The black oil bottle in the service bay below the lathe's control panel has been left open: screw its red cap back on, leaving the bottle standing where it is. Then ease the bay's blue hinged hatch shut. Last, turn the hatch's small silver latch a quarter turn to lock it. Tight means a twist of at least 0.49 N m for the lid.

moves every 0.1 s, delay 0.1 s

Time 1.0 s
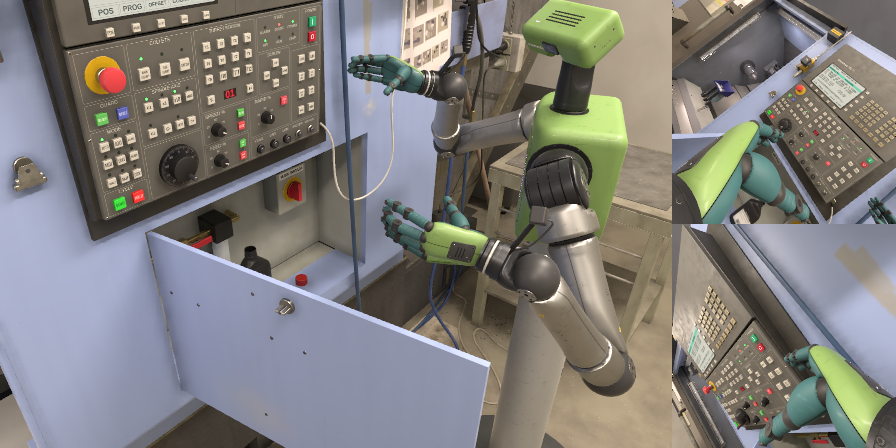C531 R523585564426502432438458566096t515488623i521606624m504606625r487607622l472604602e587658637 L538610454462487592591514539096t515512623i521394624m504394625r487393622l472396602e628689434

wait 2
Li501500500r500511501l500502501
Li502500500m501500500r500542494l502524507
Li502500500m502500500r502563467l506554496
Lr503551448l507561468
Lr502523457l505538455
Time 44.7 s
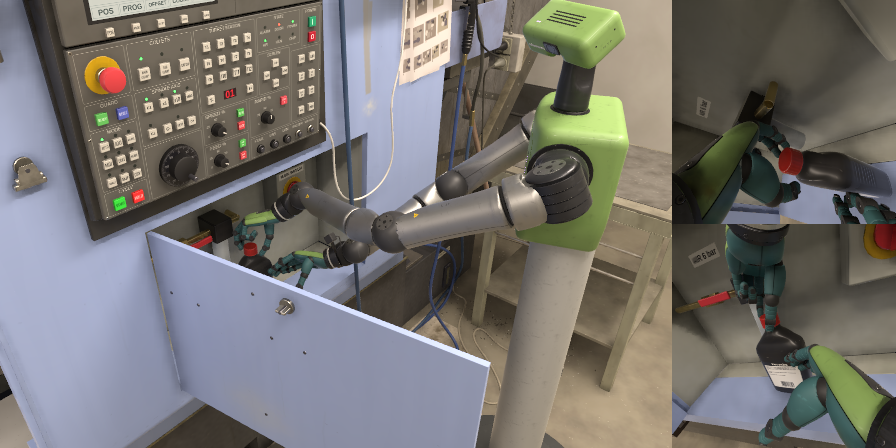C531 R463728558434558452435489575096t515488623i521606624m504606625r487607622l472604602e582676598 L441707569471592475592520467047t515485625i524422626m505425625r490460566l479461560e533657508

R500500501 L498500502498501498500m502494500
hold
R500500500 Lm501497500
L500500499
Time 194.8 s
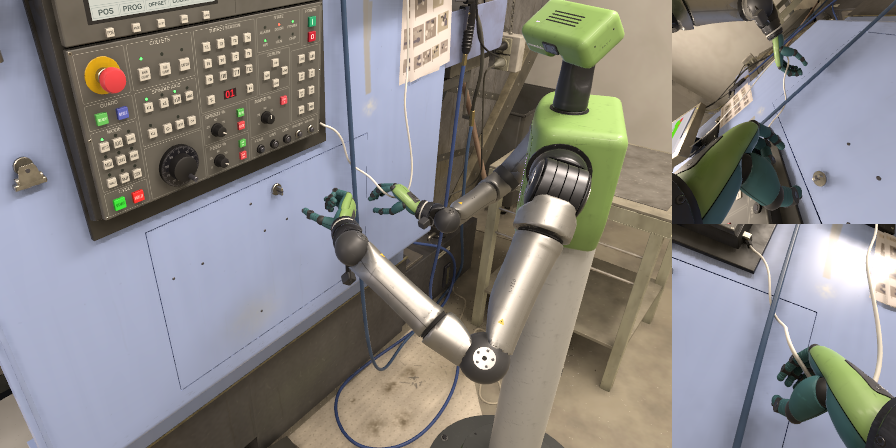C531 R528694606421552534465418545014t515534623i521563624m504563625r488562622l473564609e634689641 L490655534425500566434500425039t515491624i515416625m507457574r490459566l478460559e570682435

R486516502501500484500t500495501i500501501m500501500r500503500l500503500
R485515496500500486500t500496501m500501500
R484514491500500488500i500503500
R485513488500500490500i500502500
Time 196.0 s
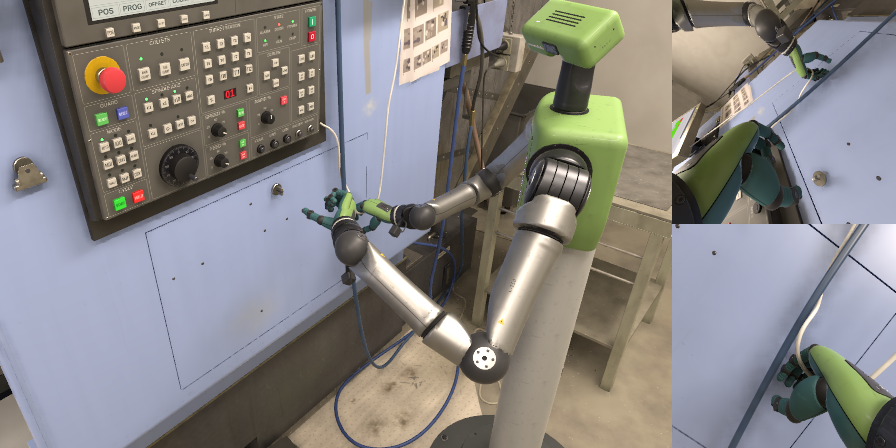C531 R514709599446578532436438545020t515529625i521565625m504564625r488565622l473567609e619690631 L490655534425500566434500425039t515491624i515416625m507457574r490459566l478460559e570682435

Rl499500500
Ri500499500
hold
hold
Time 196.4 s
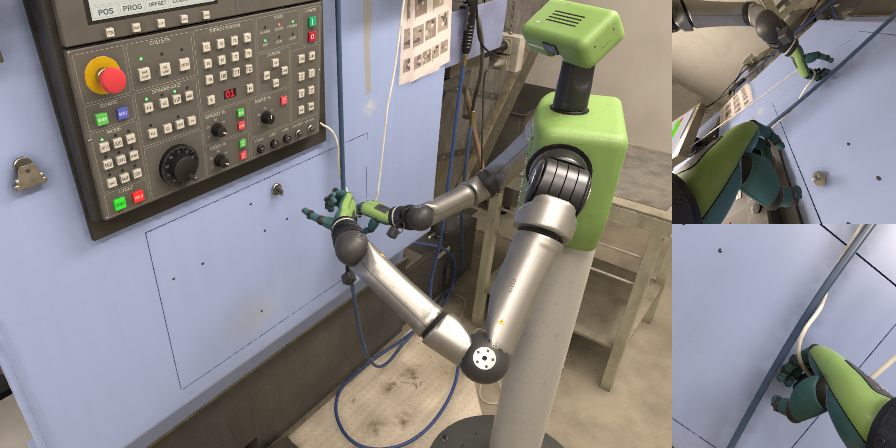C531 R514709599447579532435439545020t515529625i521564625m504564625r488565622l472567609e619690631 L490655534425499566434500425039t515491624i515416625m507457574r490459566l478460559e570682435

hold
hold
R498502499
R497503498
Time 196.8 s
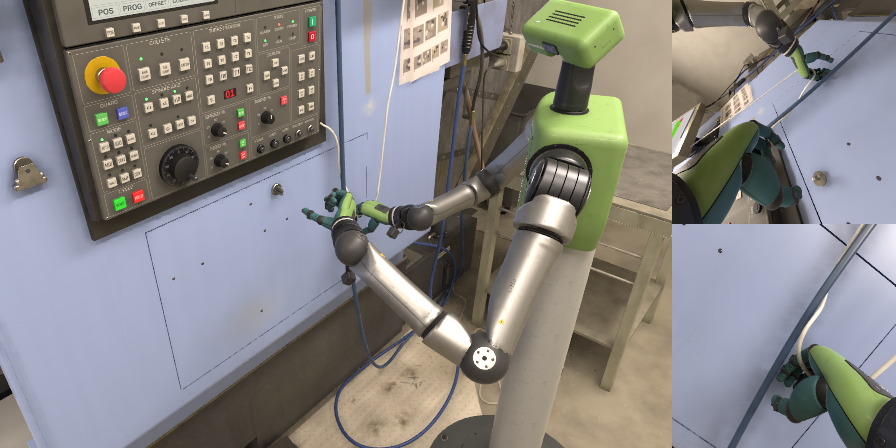C531 R514709599447579532435439545020t515529625i521564625m504564625r488565622l472567609e619690631 L490655534425499566434500425039t515491624i515416625m507457574r490459566l478460559e570682435

R497504497
R497504497
R497504497l501500500
R497504497
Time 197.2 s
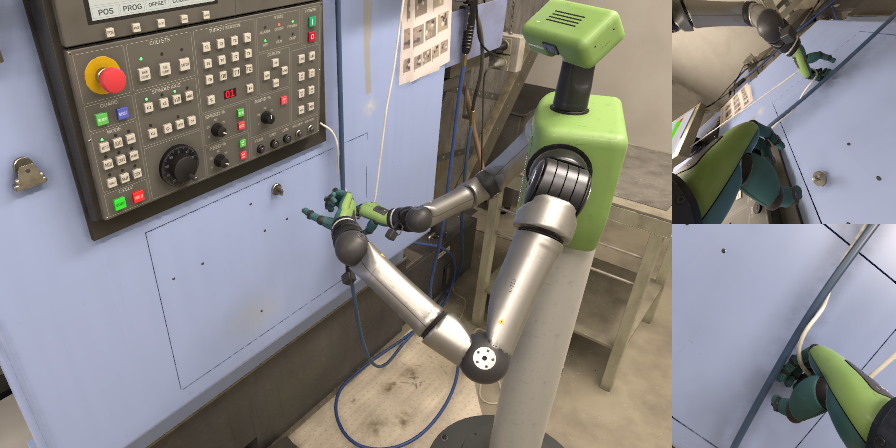C531 R512710597447579532435439545020t515529625i521564625m504564625r488565622l472567609e618691629 L490655534425499566434500425039t515491624i515416625m507457574r490459566l478460559e570682435

R497505497
R497505497
hold
hold
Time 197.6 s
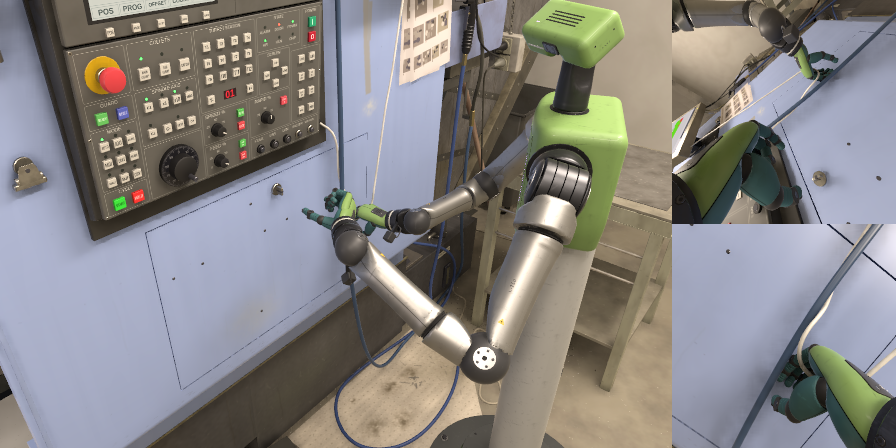C531 R511711596447579532435439545020t515529625i521564625m504564625r488565622l473567609e617691628 L490655534425499566434500425039t515491624i515416625m507457574r490459566l478460559e570682435

Rl499499501
R500503500
R500503500500500500500
R501503501503500498500
R503503503506500495500l500500499
R503504504508500493500l501500499
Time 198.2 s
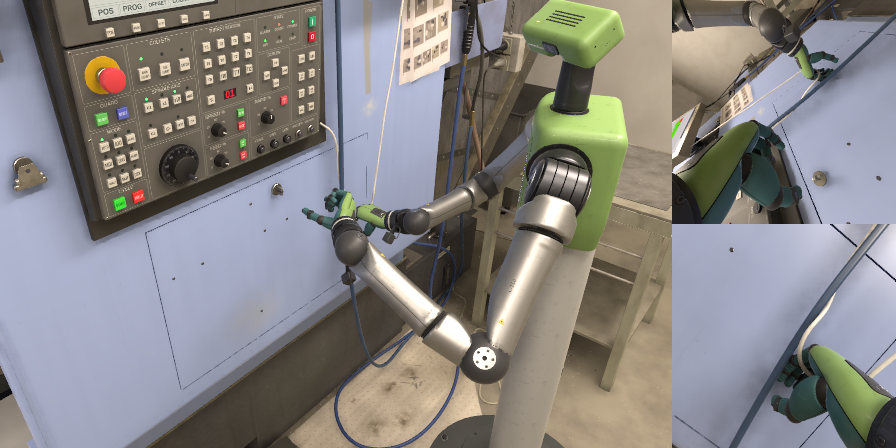C531 R512711597450579535433439542020t515529625i521564625m504564625r488565622l472566610e616691628 L490655534425499566434500425039t515491624i515416625m507457574r490459566l478460559e570682435

R503503504509500493500
R504503504509500492500e493496502
R504503504509500492500
R503503504509500493500
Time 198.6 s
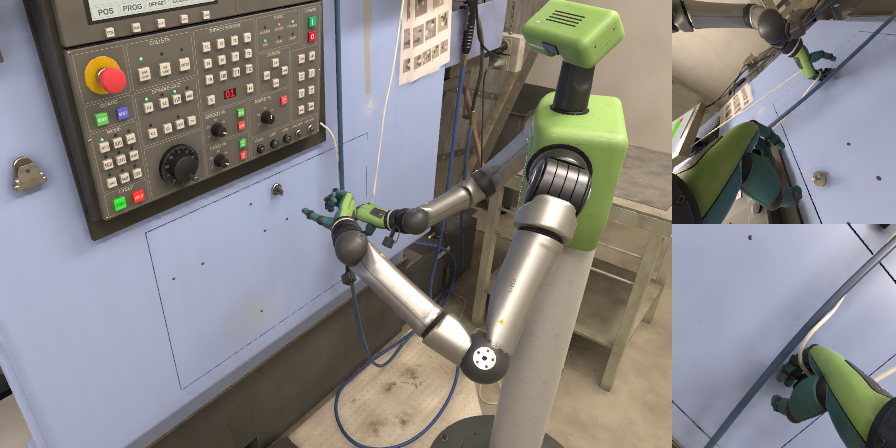C531 R514712599459579546426442534020t515529625i521564625m504564625r488565622l473567609e614689629 L490655534425500566434500425039t515491624i515416625m507457574r490459566l478460559e570682435

R503503504508500494500
R502502503505500496500
hold
R501503501501500499500
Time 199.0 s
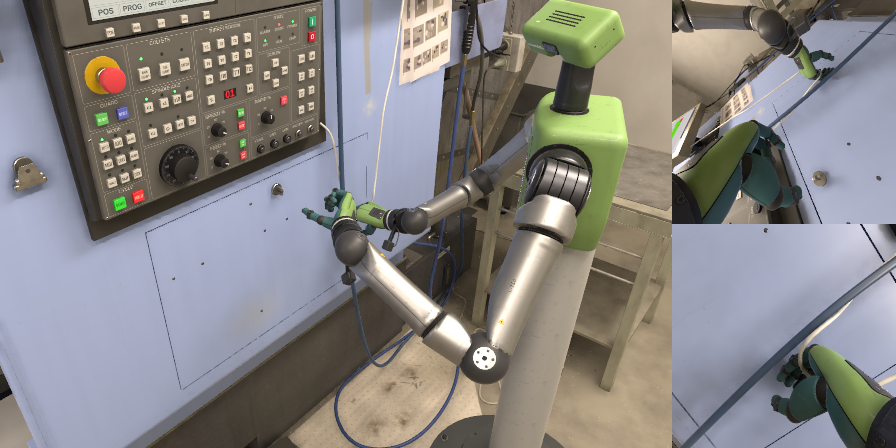C531 R514712600464578551423444530020t515529625i521564625m504564625r488565622l473567609e613689629 L490655534425499566434500425039t515491624i515416625m507457574r490459566l478460559e570682435

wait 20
Ri499499500
hold
hold
Ri500499500
Ri501499500
hold
hold
hold
hold
hold
hold
Ri500498499
hold
hold
hold
hold
Ri501500500
hold
hold
hold
Ri499500500
hold
Ri499500501
hold
hold
hold
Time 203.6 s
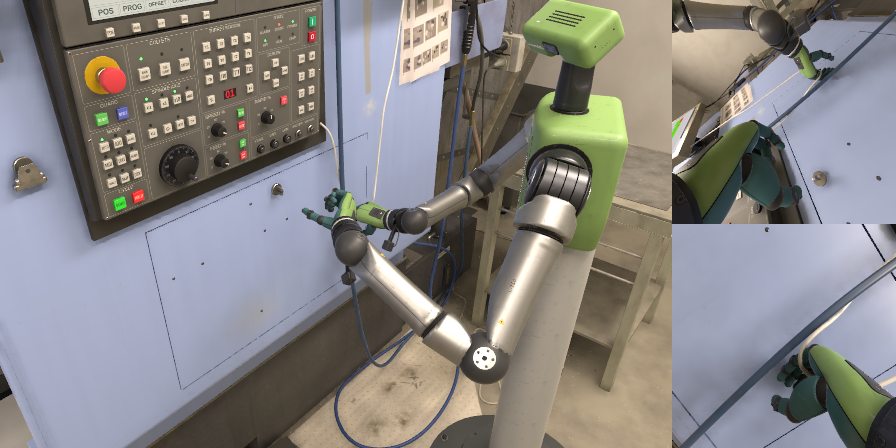C531 R514712600464578551422445530020t515529625i521564625m504564625r488565622l473567609e613689629 L490655534425499566434500425039t515491624i515416625m507457574r490459566l478460559e570682435

hold
Ri501498499
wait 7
Ri499499500
hold
hold
hold
hold
Ri501500500
hold
hold
hold
hold
hold
Ri500499500
hold
hold
hold
Ri499498499
hold
hold
Ri500499500
hold
Ri501500500
hold
Ri501500500
hold
hold
Ri500499501
hold
hold
hold
hold
Ri499499499
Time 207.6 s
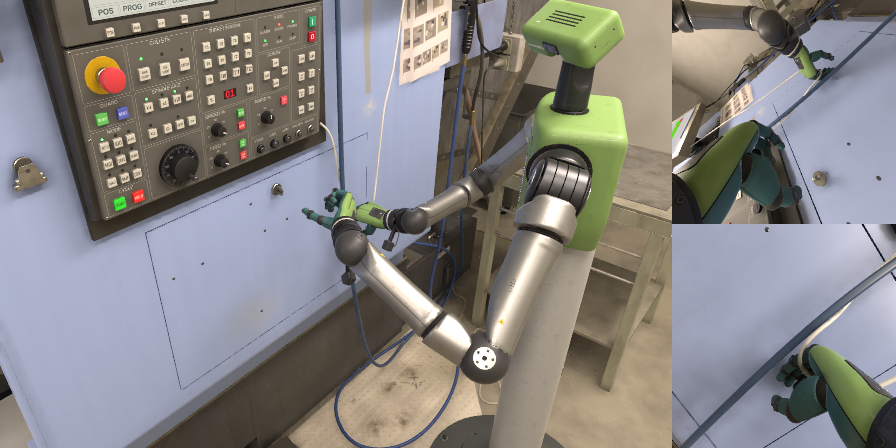C531 R514712600464578551422445530020t515529625i521564625m504564625r488565622l473567609e613689629 L490655534425499566434500425039t515491624i515416625m507457574r490459566l478460559e570682435

hold
hold
hold
hold
Ri501499500
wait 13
Ri499499500
hold
hold
Ri500499499
hold
hold
Ri501499500
hold
hold
hold
hold
hold
Ri500499501
hold
hold
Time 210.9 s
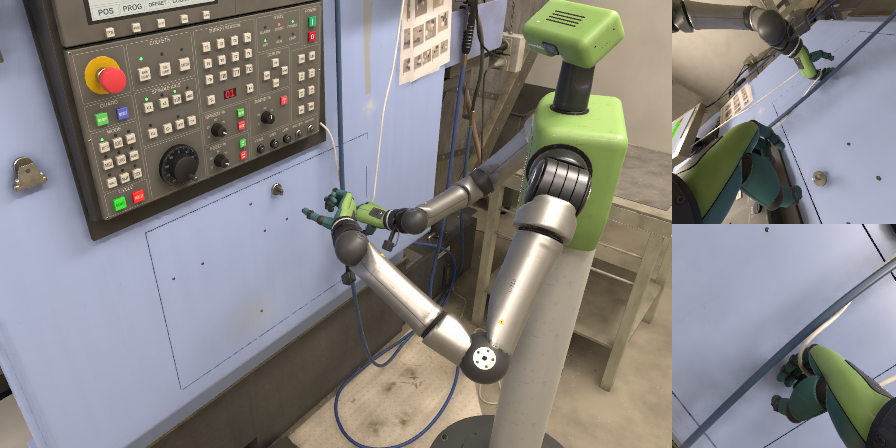C531 R514712600464578551422445530020t515529625i521564626m504564625r488565622l473567609e613689629 L490655534425499566434500425039t515491624i515416625m507457574r490459566l478460559e570682435

hold
hold
hold
Ri500500499
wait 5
Ri500499500
hold
hold
R505496502497499503500t500497500i499501500m500503500r500503500l500503500
R510489505493498507500t500492500i499508500m500509500r500509500l500509500
R514483507490497509500t500486500i499515500m500514500r500514500l500513500
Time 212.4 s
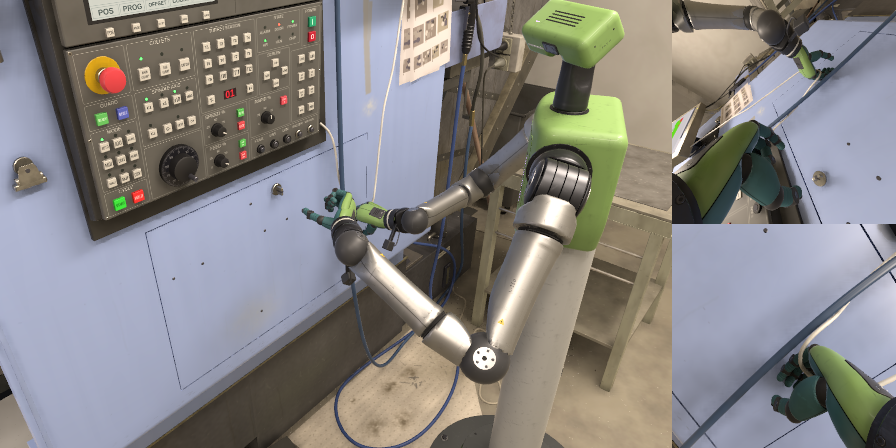C531 R516711600461579548424443532023t515528625i521566625m504566625r488566622l473568609e616689631 L490655534425499566434500425039t515491624i515416625m507457574r490459566l478460559e570682435

R516480508488496510500t500483500i500522499m500516500r500515500l500513500
R517479508490497510500t500482500i500525498m500517500r500517500l500516499e523494521
R519480508493499508500i501520497e519494518
R519481507496501506500i501509499e516496513
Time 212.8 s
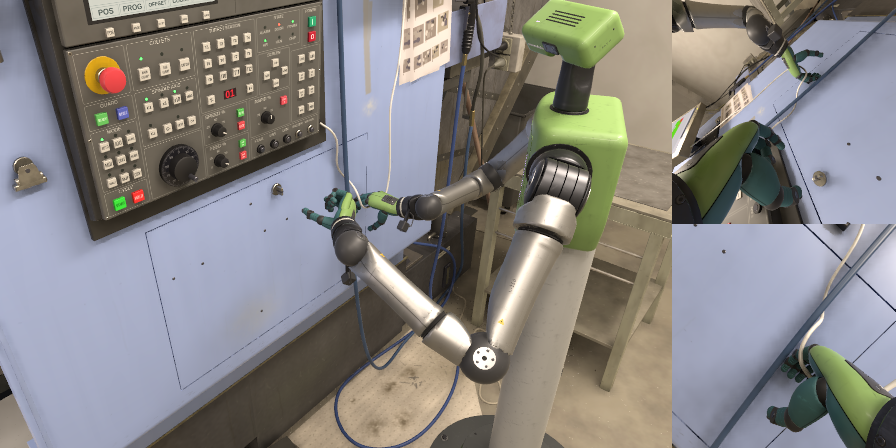C531 R522702603448579534431438537066t515508625i520592624m504586625r488586622l473588609e626687640 L490655534425499566434500425039t515491624i515416625m507457574r490459566l478460559e570682435

R519483507499502504500i501496501e514497509
R520483508500503504500i500492502e514497508
R520483508500503504500i500493502e513497508
R518485507499503503500
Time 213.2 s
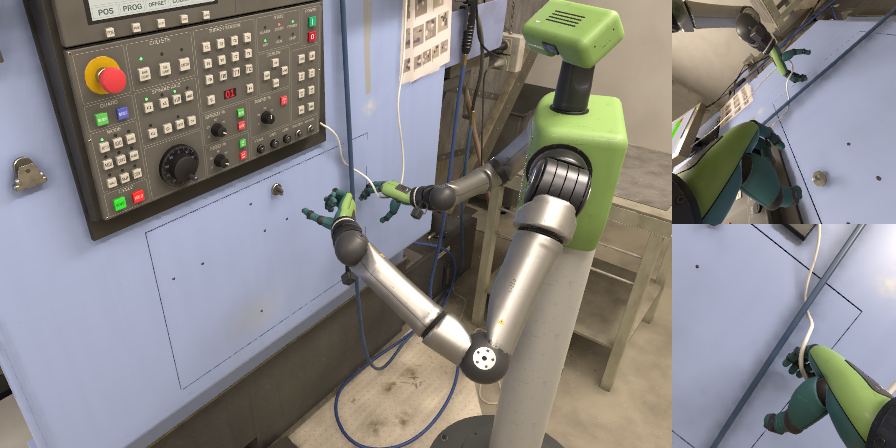C531 R531694606444576534436435541071t515504625i521592625m504589625r488590622l473591608e632685644 L490655534425499566434500425039t515491624i515416625m507457574r490459566l478460559e570682435

R514488505499502502500
R509493503500501501500
hold
hold
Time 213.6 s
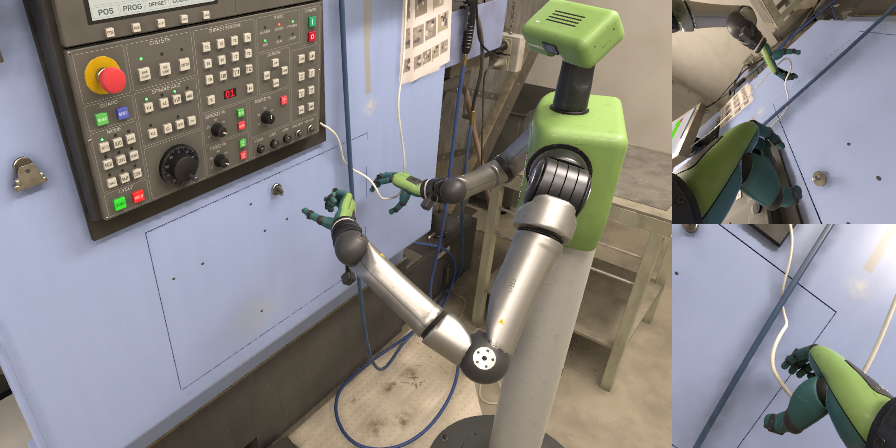C531 R536690608443574534439433543070t515504625i521590626m504589625r488590622l473591608e635685646 L490655534425499566434500425039t515491624i515416625m507457574r490459566l478460559e570682435

hold
hold
hold
hold
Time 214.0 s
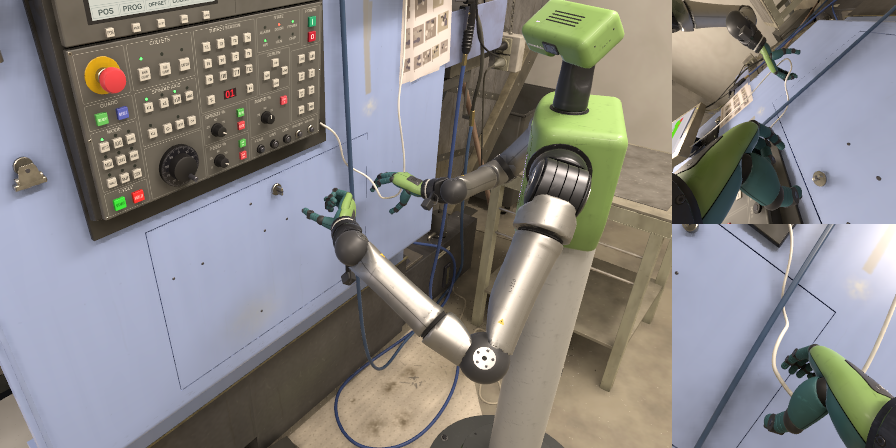C531 R536690608443575534439433543070t515504625i521590626m504589625r488590622l473591608e634685646 L490655534425500566434500425039t515491624i515416625m507457574r490459566l478460559e570682435

R501496498502500503500t500494500i500507500m500507500r500507500l499506498
R504491495504500507500t500488500i500512500m500512500r500512500l499510496
R506486492506500511500t500485498i500514498m500515500r500515500l499512494
R507482490508500513500
